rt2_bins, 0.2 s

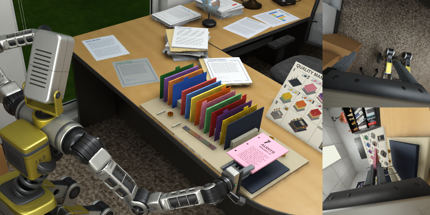R 453 -690 842, 98 -21 0, 0 1 -100, 6. L 309 331 919, 0 0 -100, 0 -100 0, 110. Base. Camera -665 -1153 1972, 62 51 -59, 65 -76 2

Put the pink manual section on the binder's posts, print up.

0 128 128 125 128 128 128 255 128 128 128 128 128 128 0 128 128 128
